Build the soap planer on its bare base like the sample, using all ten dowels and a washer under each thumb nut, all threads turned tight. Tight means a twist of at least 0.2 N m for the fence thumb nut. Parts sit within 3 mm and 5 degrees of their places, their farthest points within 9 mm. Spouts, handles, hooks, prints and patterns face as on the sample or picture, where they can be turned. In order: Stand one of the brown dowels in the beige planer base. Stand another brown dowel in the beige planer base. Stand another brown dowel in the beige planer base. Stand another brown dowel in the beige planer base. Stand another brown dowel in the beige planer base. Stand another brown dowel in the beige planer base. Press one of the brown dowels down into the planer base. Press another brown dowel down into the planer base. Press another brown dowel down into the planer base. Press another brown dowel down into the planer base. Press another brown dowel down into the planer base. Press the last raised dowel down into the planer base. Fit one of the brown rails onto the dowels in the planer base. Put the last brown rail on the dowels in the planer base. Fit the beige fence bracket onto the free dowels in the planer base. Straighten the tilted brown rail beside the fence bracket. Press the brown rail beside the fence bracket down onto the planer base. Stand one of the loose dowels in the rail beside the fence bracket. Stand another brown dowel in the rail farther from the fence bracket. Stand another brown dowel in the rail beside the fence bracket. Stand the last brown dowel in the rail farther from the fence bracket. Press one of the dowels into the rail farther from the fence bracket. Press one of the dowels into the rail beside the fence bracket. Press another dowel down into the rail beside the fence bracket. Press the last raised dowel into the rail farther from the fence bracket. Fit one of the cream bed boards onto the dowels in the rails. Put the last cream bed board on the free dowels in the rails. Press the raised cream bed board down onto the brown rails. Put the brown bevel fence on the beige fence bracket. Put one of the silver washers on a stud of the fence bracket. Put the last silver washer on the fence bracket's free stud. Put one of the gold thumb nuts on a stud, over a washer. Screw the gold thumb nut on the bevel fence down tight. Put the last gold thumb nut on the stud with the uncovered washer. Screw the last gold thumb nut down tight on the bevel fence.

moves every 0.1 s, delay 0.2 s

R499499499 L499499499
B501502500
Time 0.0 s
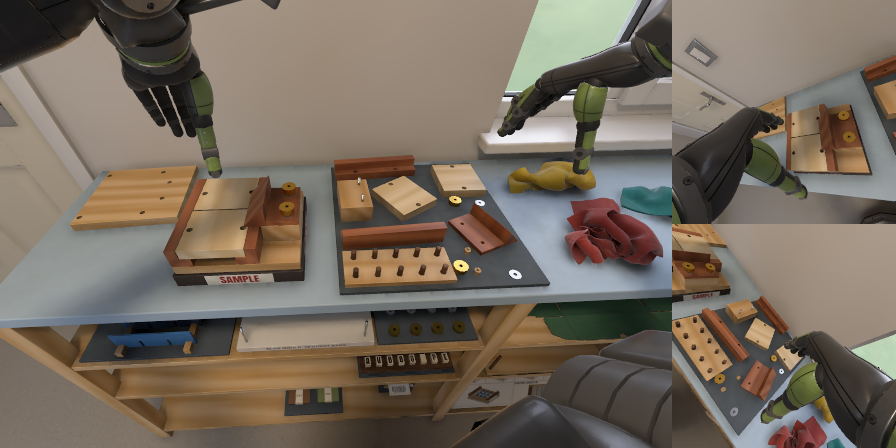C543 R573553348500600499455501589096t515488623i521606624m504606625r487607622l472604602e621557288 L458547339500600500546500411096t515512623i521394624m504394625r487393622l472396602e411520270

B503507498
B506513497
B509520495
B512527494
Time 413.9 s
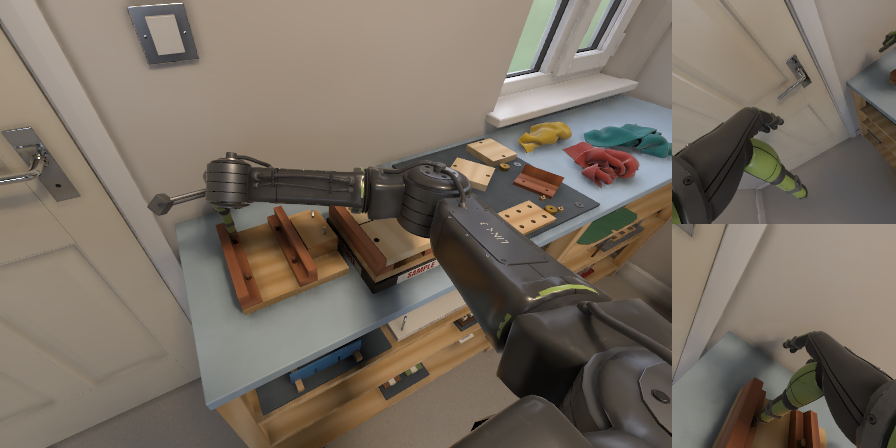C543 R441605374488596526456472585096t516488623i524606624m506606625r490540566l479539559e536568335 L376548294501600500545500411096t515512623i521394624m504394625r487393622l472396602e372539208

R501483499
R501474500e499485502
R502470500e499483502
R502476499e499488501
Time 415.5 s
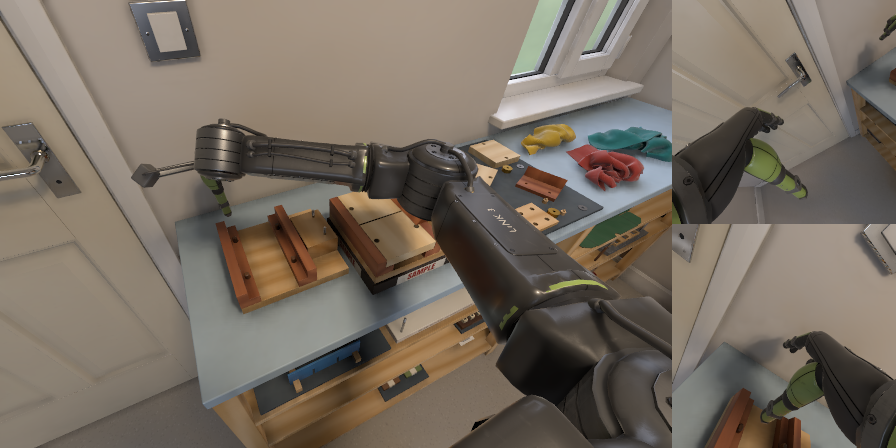C543 R442593375488596526456472585096t515488623i524606624m506606625r490540566l479539559e538560337 L377548294501600500546500411096t515512623i521394624m504394625r487393622l472396602e374538209

B492444536
B492439539
B491436541
B491435542
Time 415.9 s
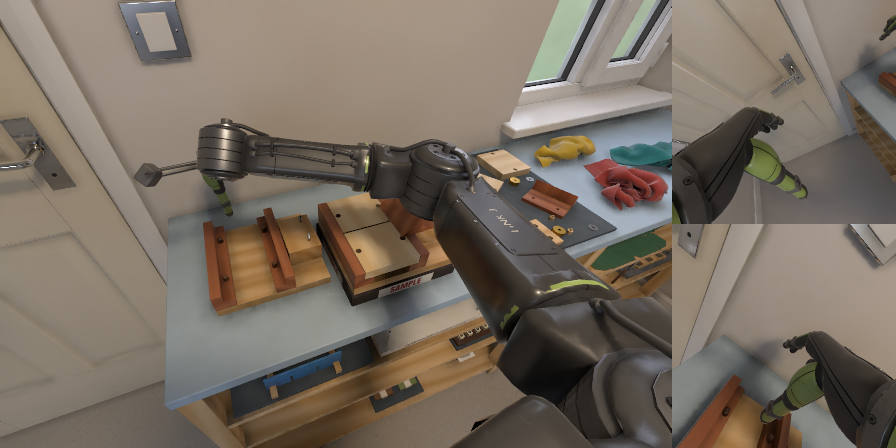C543 R442592375488596526456472585096t515488623i524606624m506606625r490540566l479539559e536560337 L376547294501600501545500411096t515512623i521394624m504394625r487393622l472396602e373538209

B491436542
B492438540
B492443537
B493449533
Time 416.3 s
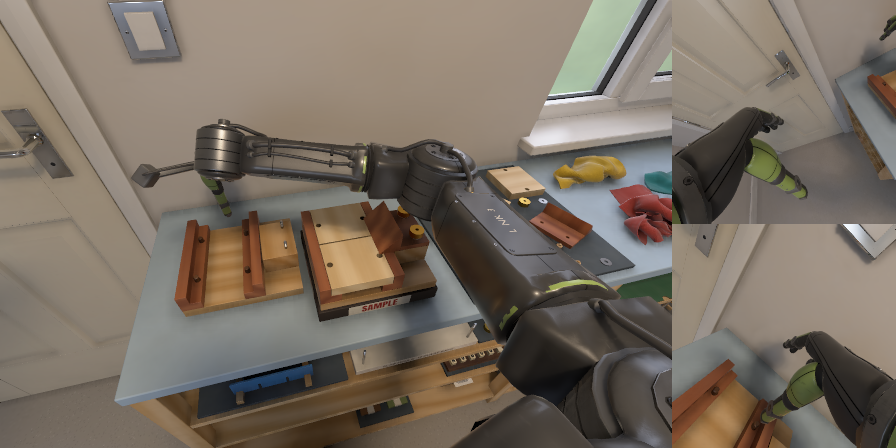C543 R441592374488596526456472585096t515488623i524606624m506606625r490540566l479539559e535560337 L376547294501600501545500411096t515512623i521394624m504394625r487393622l472396602e372538209

B494457527
B495467521
B496478514
B498490507
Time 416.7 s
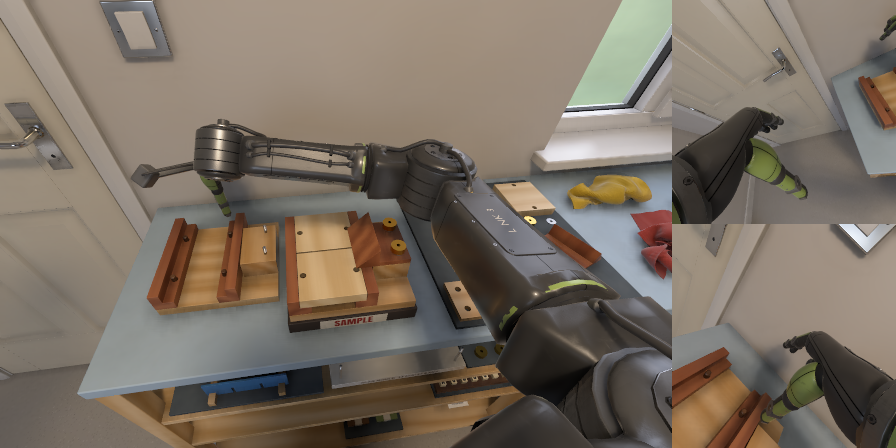C543 R441592374488596526456472585096t515488623i524606624m506606625r490540566l479539559e534560336 L375547294500600500546500411096t515512623i521394624m504394625r487393622l472396602e371539208

hold
hold
hold
hold
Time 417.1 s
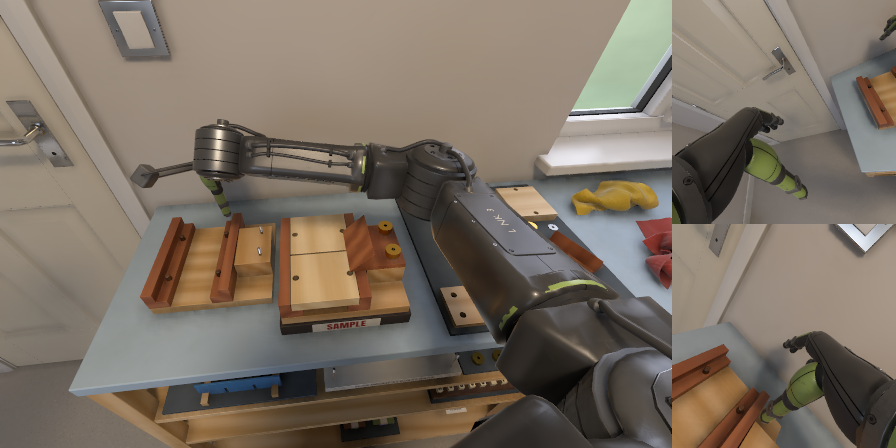C543 R441593374488596526456472585096t515488623i524606624m506606625r490540566l479539559e536560337 L376547294501600500546500411096t515512623i521394624m504394625r487393622l472396602e373539209

hold
R506491500500501500500
R509485499500502500500
R520486500499505500500
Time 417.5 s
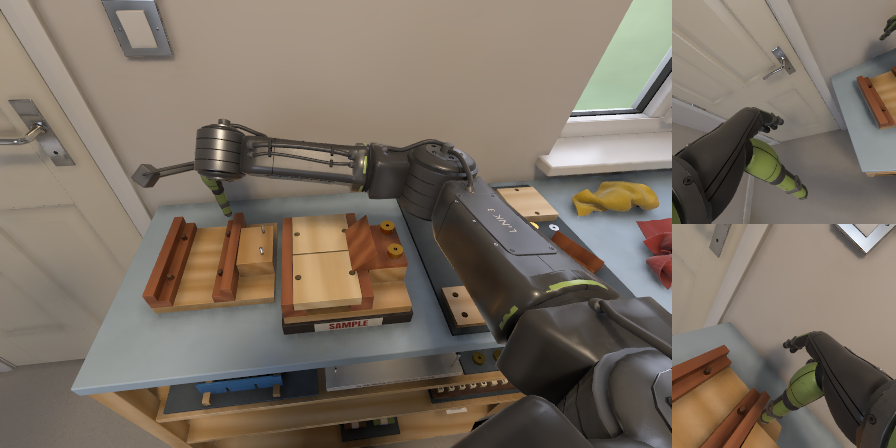C543 R442591374488596526457472586096t515488623i524606624m506606625r490540566l479539559e536560336 L376547294501600500545500411096t515512623i521394624m504394625r487393622l472396602e372538209

R534491501498509499500
R546492502497513499500
R552492501497514500500e530494502
R554493501497515499500
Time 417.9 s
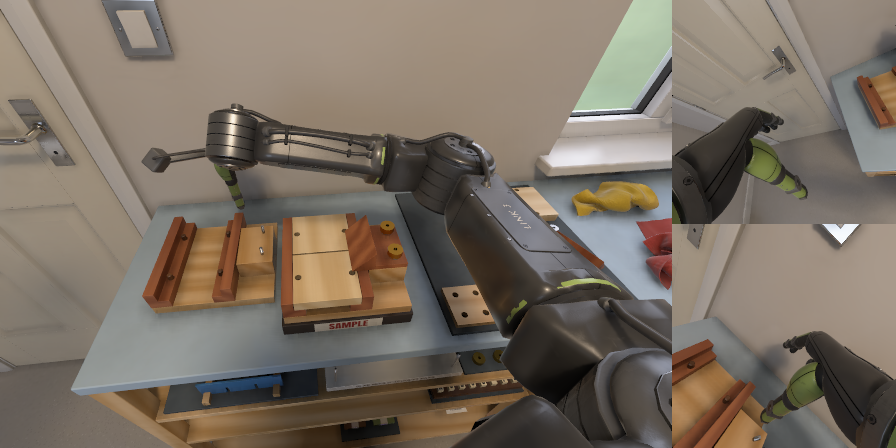C543 R455587375492597525468474591096t515488623i524606624m506606625r490540566l479539559e544558338 L376547294501600500545500411096t515512623i521394624m504394625r487393622l472396602e373538209

R554493502497515499500
R553492502497515499500
R554494502497515499500
R554494501497515500500e533495494
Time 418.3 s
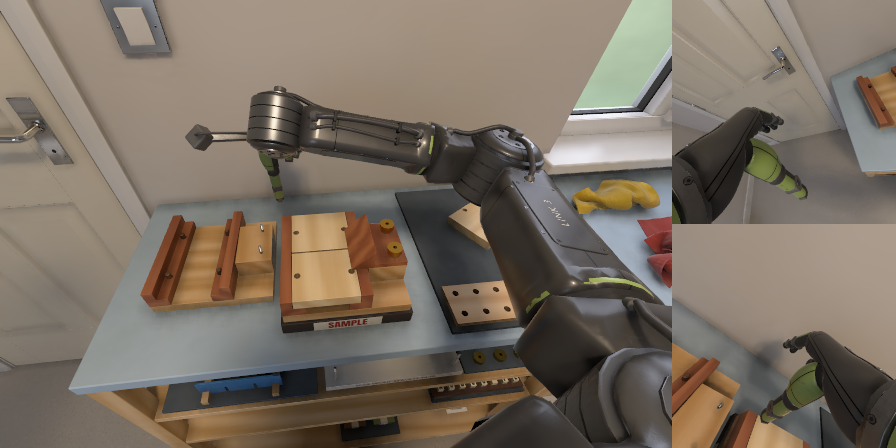C543 R478583376498598522488478597096t515488623i524606624m506606625r490540566l479539559e558556337 L376546294501600500545500411096t515512623i521394624m504394625r487393622l472396602e372538209

R555494502497515500500e535495492
R555494502497515500500e532496491
R554498502496515500500e531497490
R554499502497515500500
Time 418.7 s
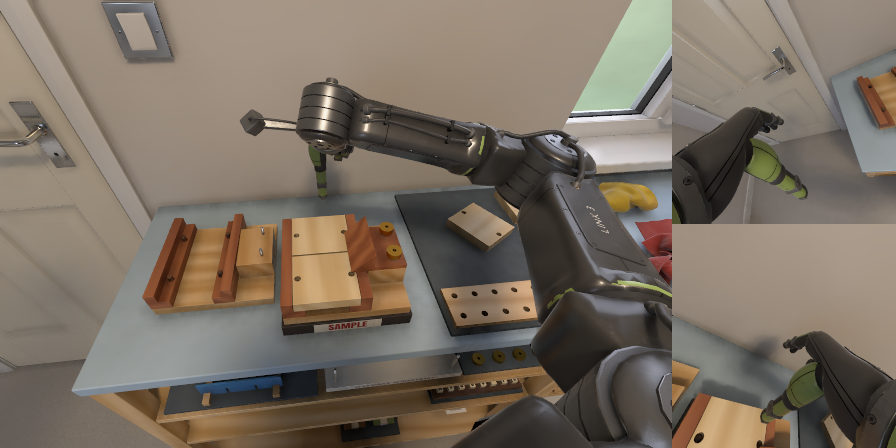C543 R501583377502598518510482598096t515488623i524606624m506606625r490540566l479539559e573556334 L376548294501600501545500411096t515512623i521394624m504394625r487393622l472396602e372539208

R553501501497514500500
R553507501497514500500
R552513502497514501500
R551517502497514501500
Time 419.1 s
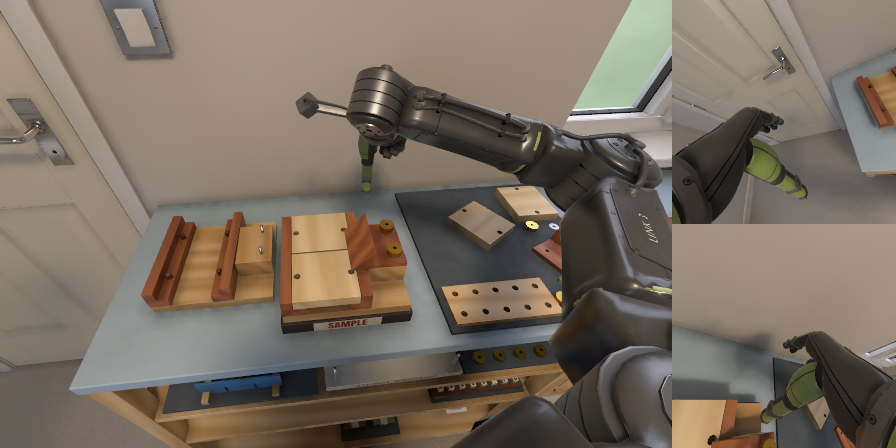C543 R524582377505599513531487594096t515488623i524606624m506606625r490540566l479539559e587555328 L376546294501600501545500411096t515512623i521394624m504394625r487393622l472396602e372538209

R550519502498514501500
R549520501498514501500
R549521501498514501500e526498478
R549521501498513501500
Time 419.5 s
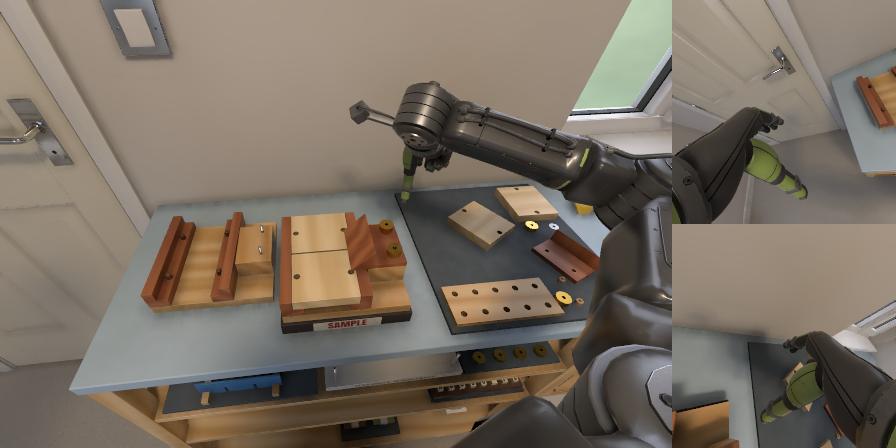C543 R546591378505600508551491586096t515488623i524606624m506606625r490540566l479539559e599557319 L376546294501600500545500411096t515512623i521394624m504394625r487393622l472396602e372538209

R549521502498513501500
R549522501498514501500 L500500499
R548521501499514502500
R544519501499512502500
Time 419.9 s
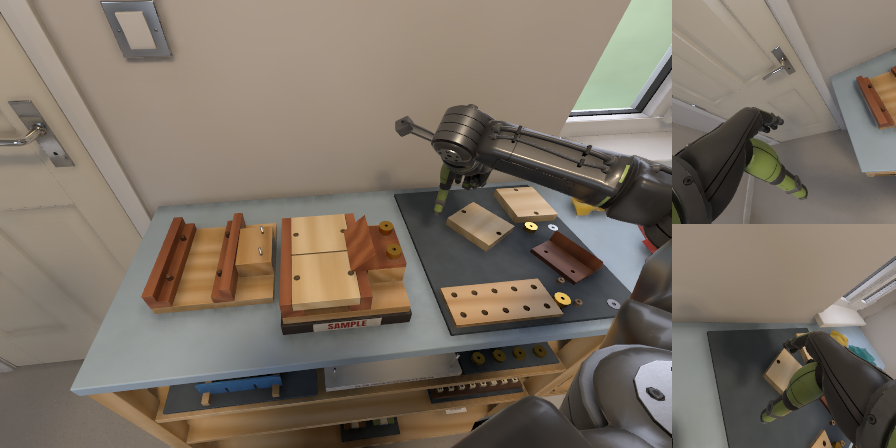C543 R567602379504600503567495574096t515488623i524606624m506606625r490540566l479539559e608557310 L375547294501600500546500411096t515512623i521394624m504394625r487393622l472396602e372539209

R539518501499510501500
R528517500499508501500
R518515500499505501500
R508511500500502500500
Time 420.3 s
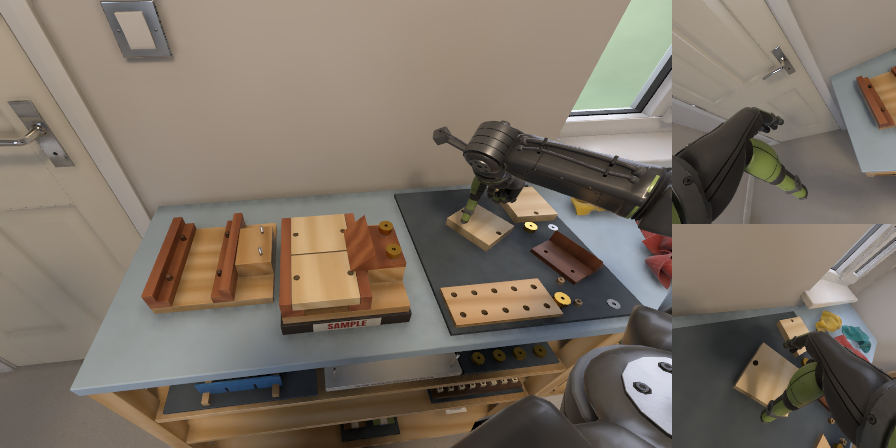C543 R584611380502600501579498562096t515488623i524606624m506606625r490540566l479539559e612556304 L375547294501600500545500411096t515512623i521394624m504394625r487393622l472396602e372539209

R503507499
R500503499
hold
hold
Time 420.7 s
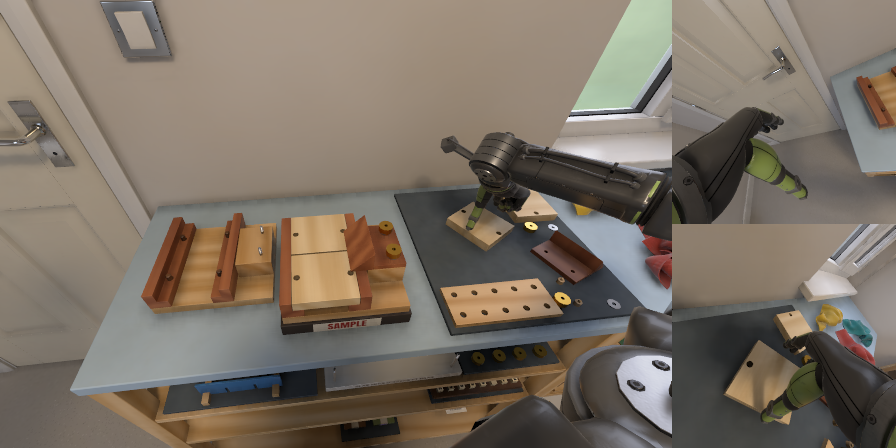C543 R586614380502600501579498561096t515488623i524606624m506606625r490540566l479539559e613556304 L375547294501600500545500411096t515512623i521394624m504394625r487393622l472396602e372539209

hold
hold
R498499499
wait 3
R500498499
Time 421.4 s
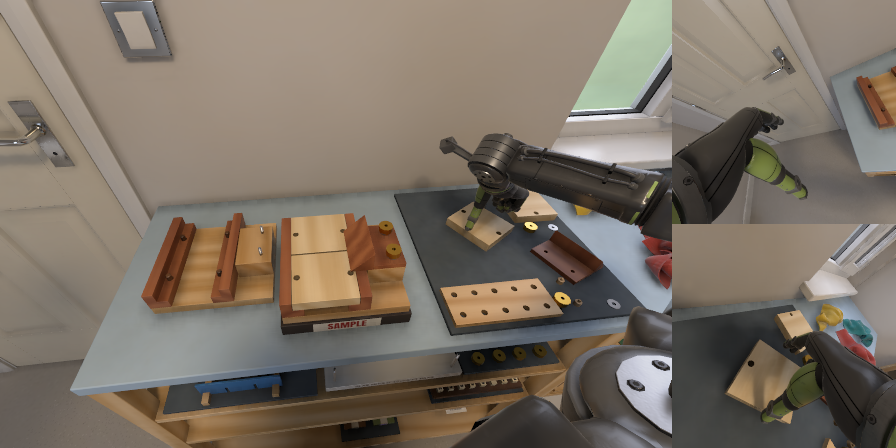C543 R585614380502600501579498561096t515488623i524606624m506606625r490540566l479539559e613556304 L375547294501600500545500411096t515512623i521394624m504394625r487393622l472396602e372539209

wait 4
R498501499
R497503499499500500500
R498507499
R499509499
R500509499
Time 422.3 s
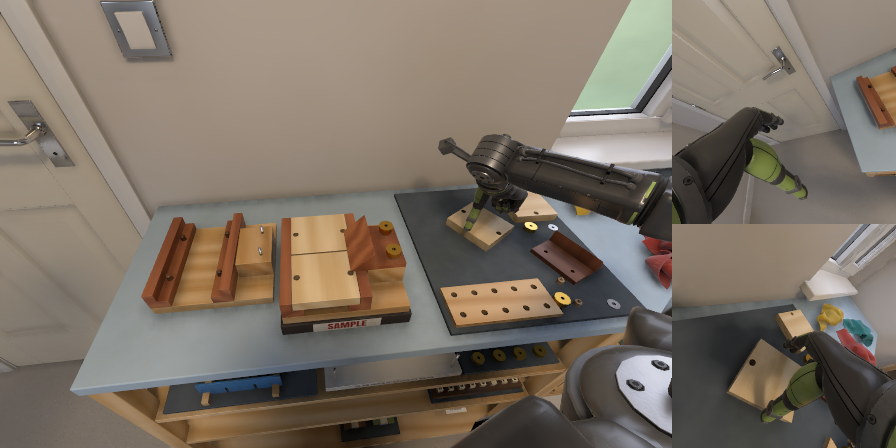C543 R585615380502600500579498561096t515488623i524606624m506606625r490540566l479539559e612557305 L375547294501600500545500411096t515512623i521394624m504394625r487393622l472396602e372539209

R500508499
R500506499
R500503499
R500501499
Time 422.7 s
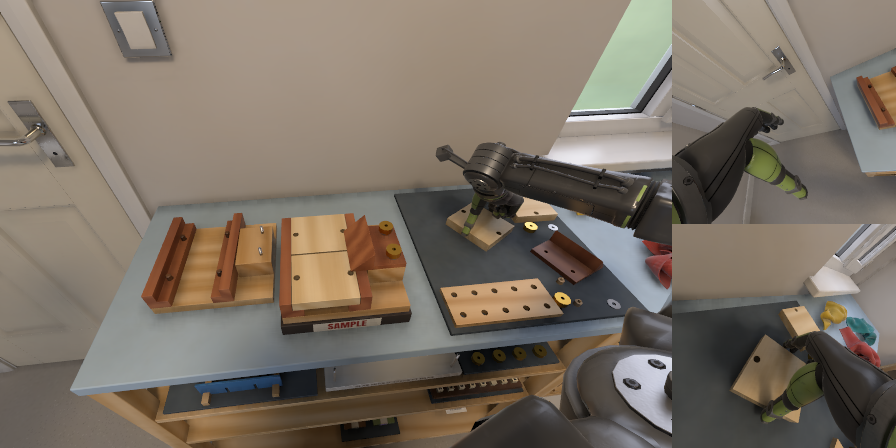C543 R584620380502600500579498561096t515488623i524606624m506606625r490540566l479539559e612558305 L375547294501600500545500411096t515512623i521394624m504394625r487393622l472396602e372539209

hold
hold
hold
hold
hold
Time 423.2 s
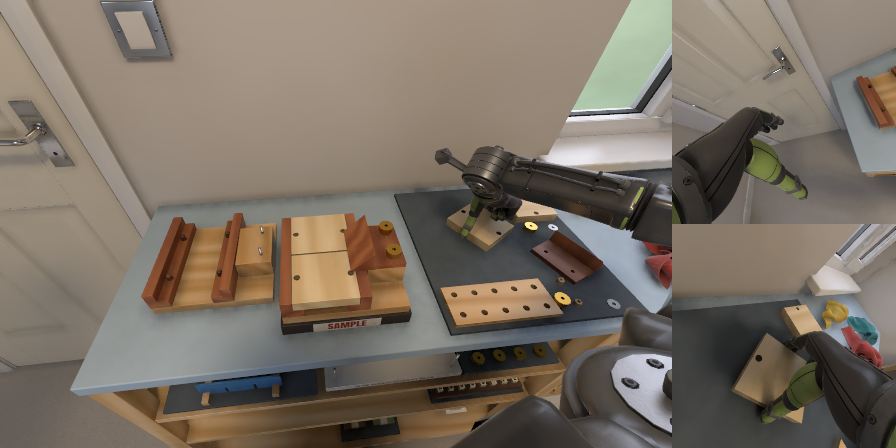C543 R584620380502600500579498561096t515487623i524606624m506606625r490540566l479539559e612558305 L375547294501600500545500411096t515512623i521394624m504394625r487393622l472396602e372539209

hold
Ri499499500
Rt500501500
hold
R501499499
Rt500503501i500496501m500495500
hold
Rm500495500
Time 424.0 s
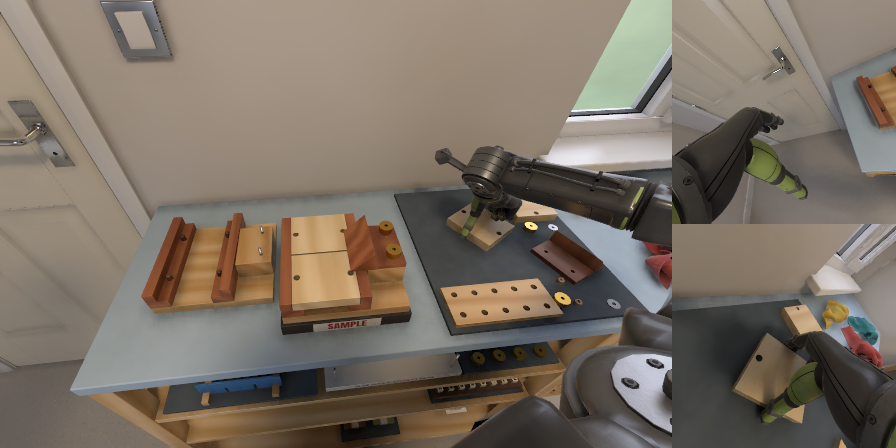C543 R585620380502600500579498561096t515487622i523606624m506606625r490540566l479539559e612558305 L375547294501600500545500411096t515512623i521394624m504394625r487393622l472396602e372539209

Rt500511504i500494502m500498501
Rt500523505i500489503m500493501r500500498l500501498
Rt501533505i500483503m500486501r500500497l501500497
Rt501533504i499480504m500484501l501500497
Ri499480503m500483500r500500497l501500498
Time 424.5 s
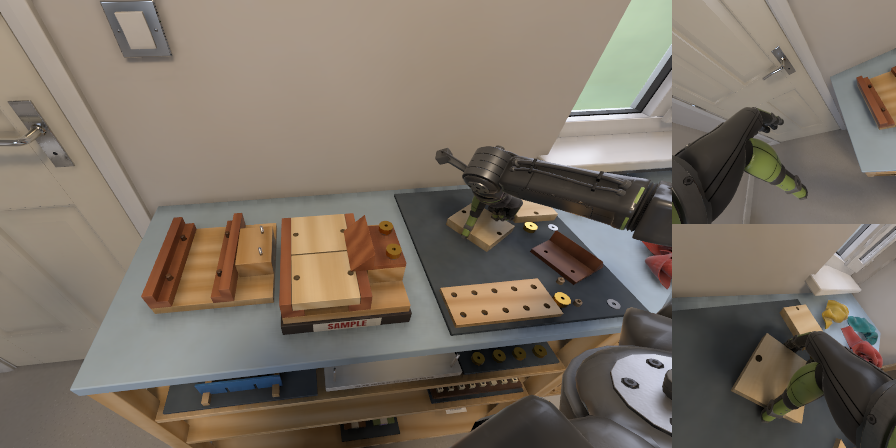C543 R585620380502600500579498561096t515490624i524604625m506603625r490540565l479539558e612558305 L375547294501600500545500411096t515512623i521394624m504394625r487393622l472396602e372539209

Ri499481503m500484500r500500497l500500498
Rl500500498
Rt501533504r500500497l500500498
hold
R500496499r500501497l500501498
R499491499
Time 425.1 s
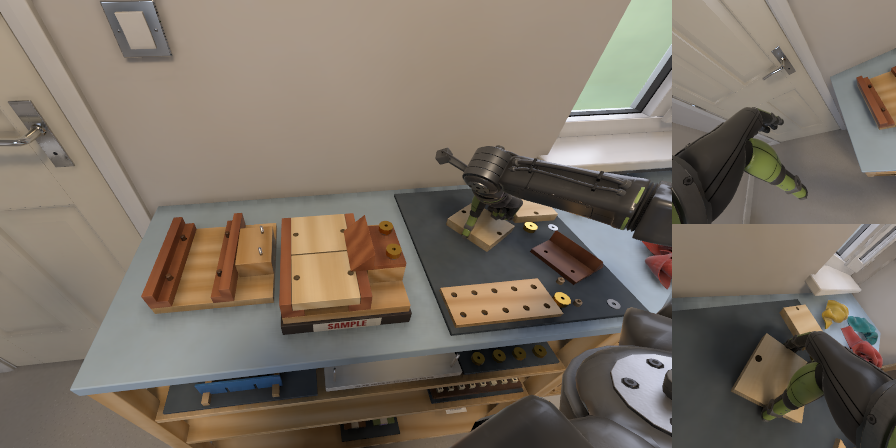C543 R585620380502600500579498561096t515490624i524602625m506602625r491540560l479539554e612558305 L375547294501600500545500411096t515512623i521394624m504394625r487393622l472396602e372539209

R494484499501499500500
R487479498501498500500t502533504r499501499l500501499
R476476497500496500500
R465475496500493500500
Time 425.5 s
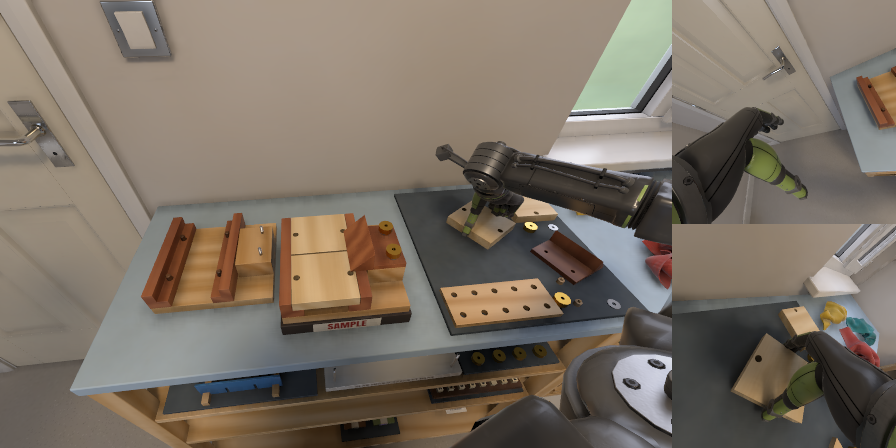C543 R583616379502600501579498562096t515490624i524602625m506602625r491541557l479540552e612557305 L375547294501600500545500411096t515512623i521394624m504394625r487393622l472396602e372539209

R458474495500492500500r500501499l500501499
R455473495500491500500e485501518
R453472495500491500500e481499521
R454472494500491500500e480498521
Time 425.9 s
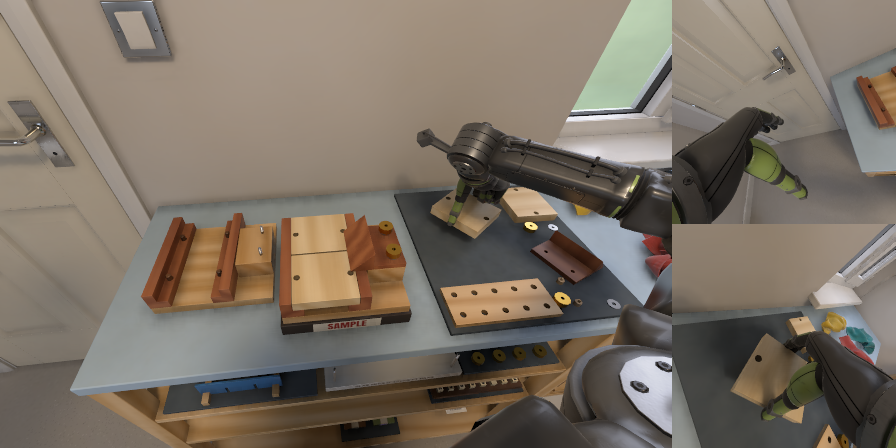C543 R568606378502600501572498569096t515490624i524602625m506602625r490542556l478542551e607558311 L375547294501600500545500411096t515512623i521394624m504394625r487393622l472396602e372539209

R454472494500491500500
R454472494499491500500
R453473495500491500500
R453475495500491500500
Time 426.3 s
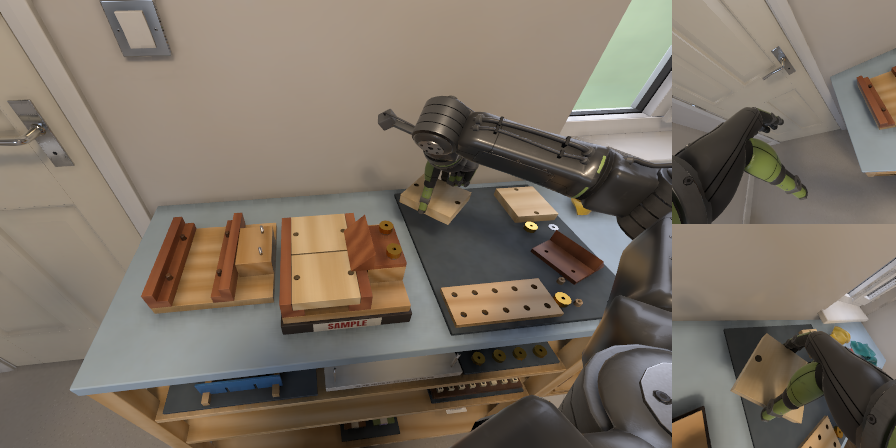C543 R548594376502600501562498578096t515490624i524602625m506602625r490542556l478542551e597557321 L376547294501600500545500411096t515512623i521394624m504394625r487393622l472396602e372538209

R451479494500490501500e468486521
R449484494500490501500e469476517 Le500500501
R449489494500490500500e468473515
R448494494500490500500e466474513
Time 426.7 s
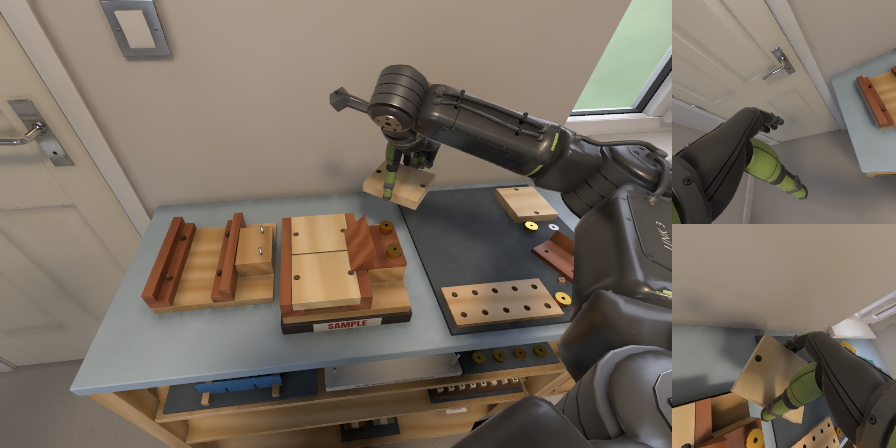C543 R524584374502600501549498587096t515490624i524602625m506602625r490542556l478542551e583551329 L376547294501600500546500411096t515512623i521394624m504394625r487393622l472396602e372538209

R448497494500490501500e463483512
R448499494500490501500e461493511
R448502494500490500500e458499510
R448505495500490500500e458502508
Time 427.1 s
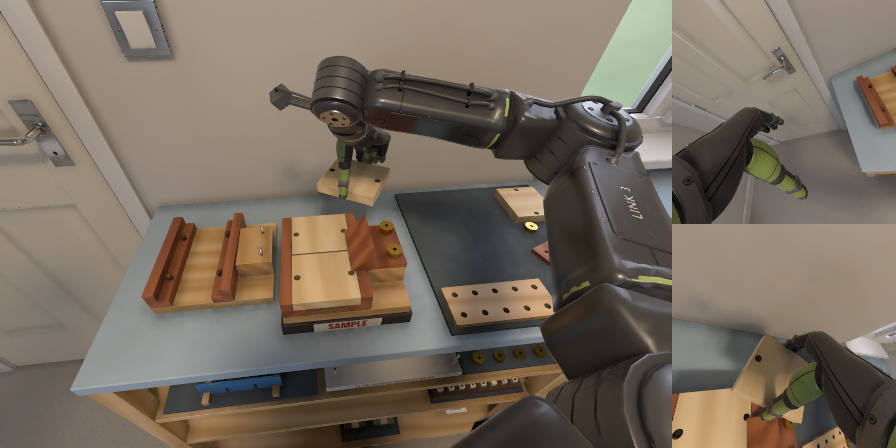C543 R504583372502600501537499593096t515490624i524602625m506602625r490542556l478542551e567544335 L376547294501600500545500411096t515512623i521394624m504394625r487393622l472396602e372539209

R448508495500489501500e461501505
R449510494500489501500
R450511494500490501500
R450512494500490500500
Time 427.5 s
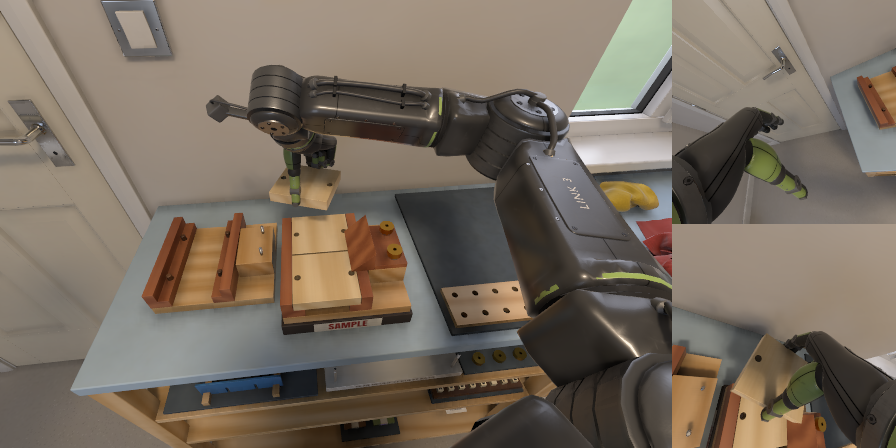C543 R481586369502600501521499598096t515490624i524602625m506602625r490542556l478542551e550544337 L376547294501600500546500411096t515512623i521394624m504394625r487393622l472396602e372539209

R450513495501490500500
R450514495501490501500
R451515495500490501500
R453516495500491501500
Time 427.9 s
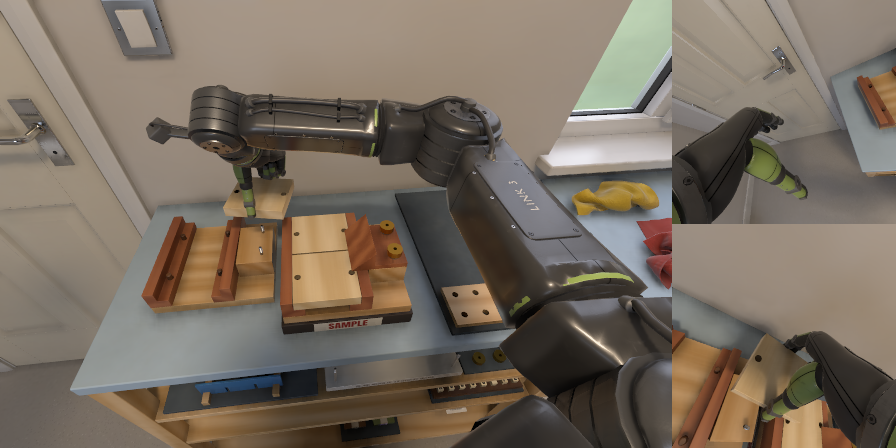C543 R458592367502600501507499600096t515490624i524602625m506602625r490542556l478542551e531548336 L376547294501600500545500411096t515512623i521394624m504394625r487393622l472396602e373538209

R457515495501492501500
R462515496501492501500
R473515497500494501500
R484514498500497500500
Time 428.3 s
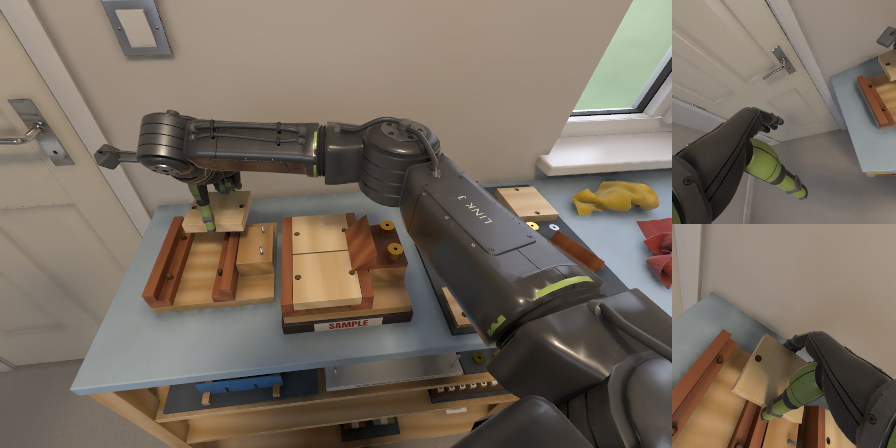C543 R438599365501600501493499600096t515490624i524602625m506602625r490542556l478542551e516552331 L376547294501600500546500411096t515512623i521394624m504394625r487393622l472396602e373538209

R494511500
R499507500501499501500
hold
hold
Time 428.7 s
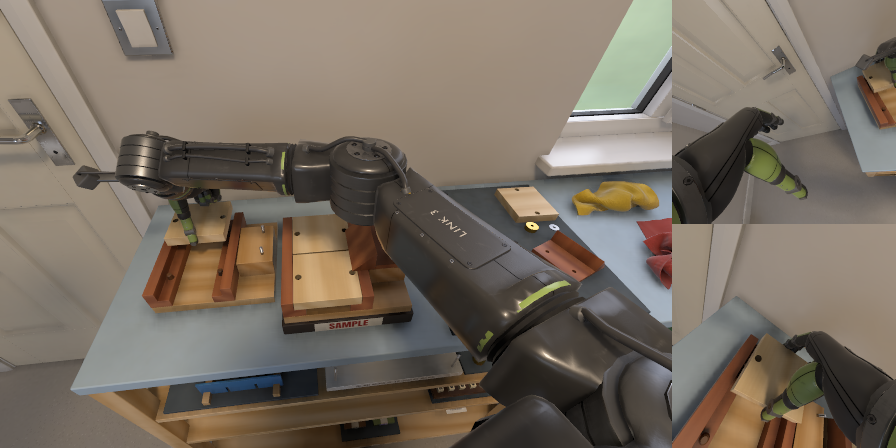C543 R431605364501600501488499599096t515490624i524602625m506602625r490542556l478542551e511555328 L376547294501600500545500411096t515512623i521394624m504394625r487393622l472396602e373538209

hold
hold
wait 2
R503498500t502532504i498482503r500501500
hold
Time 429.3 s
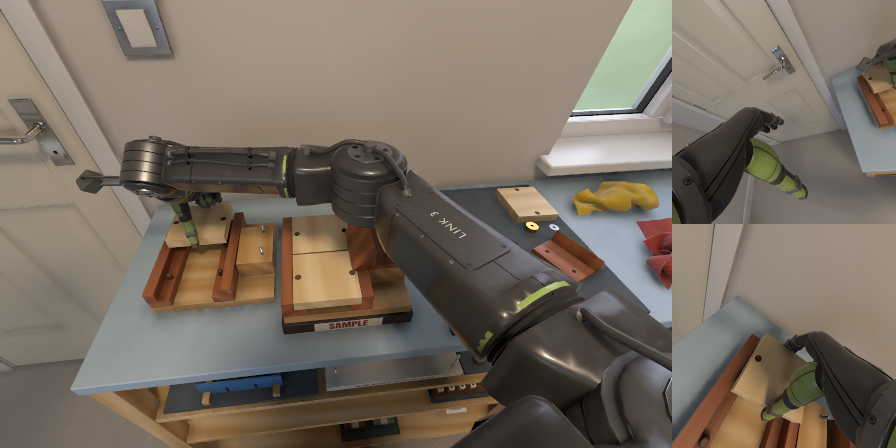C543 R431606364501600501488499599096t515490624i524602625m506602625r490542556l478542551e512555329 L376547294501600500545500411096t515512623i521394624m504394625r487393622l472396602e373538209

hold
hold
hold
hold
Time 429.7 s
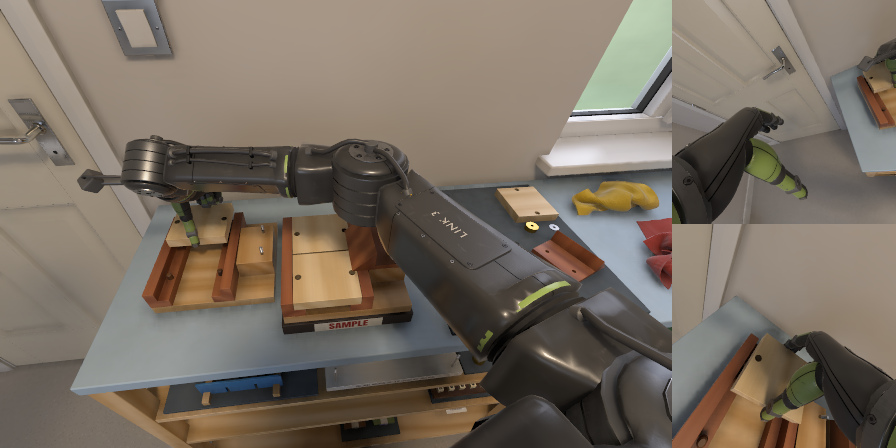C543 R432605364501600501488499599096t516490624i523602625m506602625r490543556l478542551e512555329 L376547294501600500545500411096t515512623i521394624m504394625r487393622l472396602e373538209

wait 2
Rt500532504i499482503m500485501
R501499500500500497500
R500499500501500491500
R499499500501499490500
R499500499
R501502500
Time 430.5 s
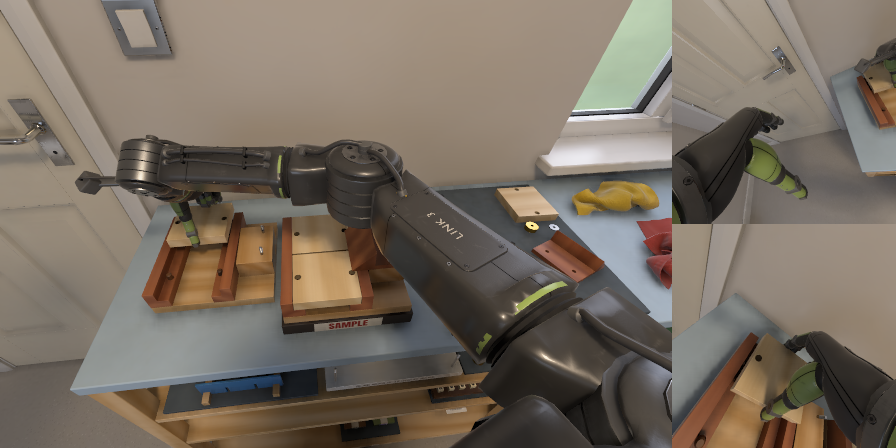C543 R432606364509600502488499599096t516490624i523602625m506602626r490543556l478542551e507555326 L376547294501600500545500411096t515512623i521394624m504394625r487393622l472396602e373538209

R500503499500500500500
R499502499
R499502499t499531504
R500501499500500501500
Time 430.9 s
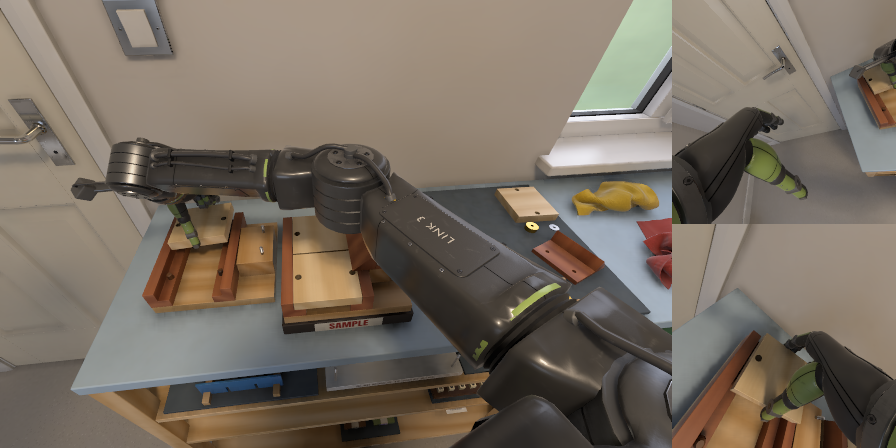C543 R431607364512599502487500599096t516490624i523602625m506602626r490543556l478542551e505555325 L376547294501600500545500411096t515512623i521394624m504394625r487393622l472396602e373538209

R501501499500500504500
R503500500499500507500
R503501500499500507500
R503501500499500506500e510501505
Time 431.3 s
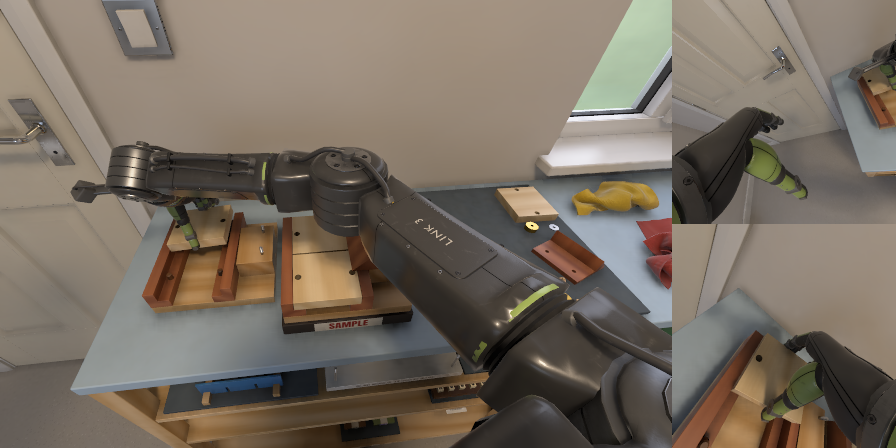C543 R431608365508600502488499599096t515490624i523602625m506602626r490543556l478542551e508556327 L376547294501600501545500411096t515512623i521394624m504394625r487393622l472396602e373538209

R503501499
R503500499
hold
R502498500
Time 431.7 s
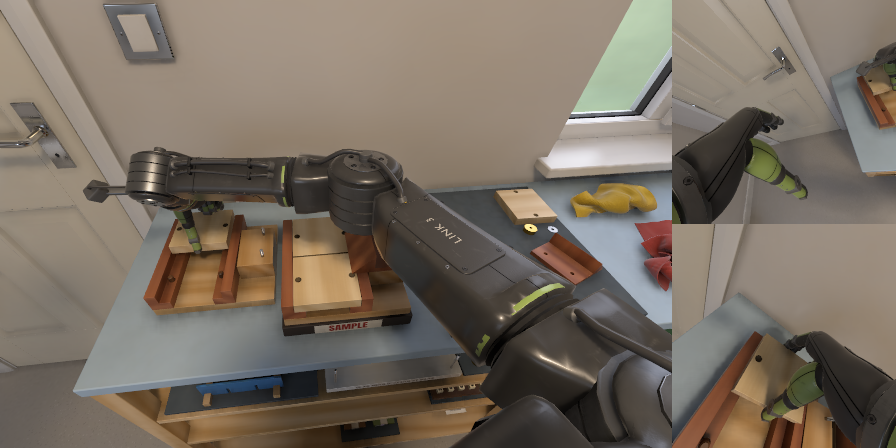C543 R431611364501600501488499599096t515490624i523602625m506602626r490543556l478542551e511559328 L376549294501600500545500411096t515512623i521394624m504394625r487393622l472396602e372539208

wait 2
R501499500
R501500500
R501502499
R502503499
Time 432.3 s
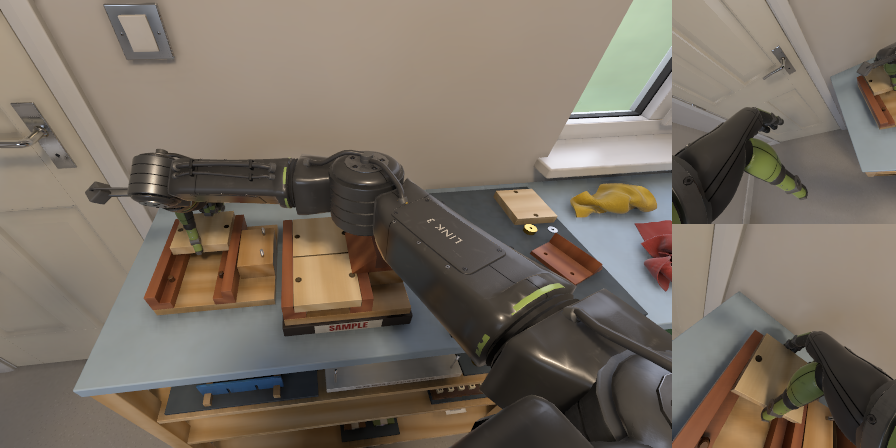C543 R431612365502600501488500599096t515490624i523602625m506602626r490543556l478542551e511559328 L376549294501600500545500411096t515512623i521394624m504394625r487393622l472396602e373539208

R502504499
R502505499
R502507499
R502509499
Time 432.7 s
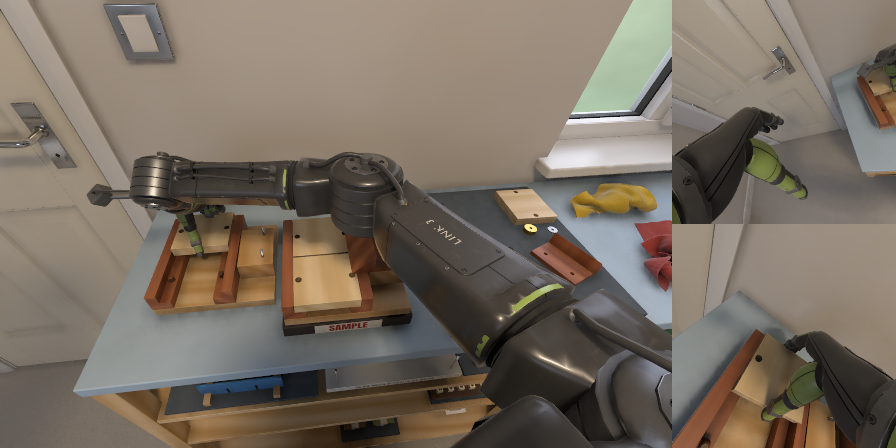C543 R431612365501600501488499599096t515490624i523602625m506602626r490543556l478542551e511560328 L376549294501600501545500411096t515512623i521394624m504394625r487393622l472396602e372539208

R502511499
R501511500
R502507500
R502510500
